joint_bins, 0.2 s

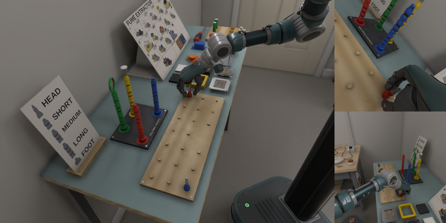R joints -35 24 24 115 24 -51 12, 314 -398 851, 0 -1 -100, 94 -33 0, 22, tips 15 28 124, 24 65 126, 6 66 125, -10 40 66, -21 39 59. Torso joints 840. Base. Camera 639 293 1487, -22 -69 -69, -93 36 -7

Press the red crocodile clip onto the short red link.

128 128 128 128 128 128 128 41 128 131 128 128 124 128 128 125 128 128 128 128 128 128 128 128 128 128 128
